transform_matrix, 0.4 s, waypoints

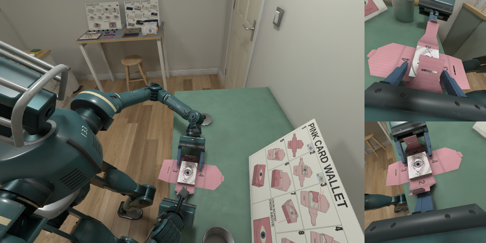R 456 9 25, 2 75 -66, 100 -3 -1, 0. L 449 153 16, 1 -84 -54, -100 0 0, 86. Base. Camera 545 -242 680, -19 69 -70, 97 22 -6
right matrix: 0.025 1.000 0.019 0.456 0.659 -0.031 0.751 0.009 0.752 -0.006 -0.660 0.025; gripper: 0.000
left matrix: 0.001 -1.000 0.005 0.449 -0.543 -0.005 -0.840 0.153 0.840 -0.002 -0.543 0.016; gripper: 0.086
base: 0.000 0.000 0.000

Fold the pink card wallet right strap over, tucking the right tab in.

right matrix: 0.131 0.990 0.055 0.458 0.765 -0.137 0.629 0.016 0.631 -0.040 -0.775 0.028
left matrix: 0.001 -1.000 0.004 0.448 -0.557 -0.004 -0.831 0.154 0.831 -0.002 -0.557 0.007
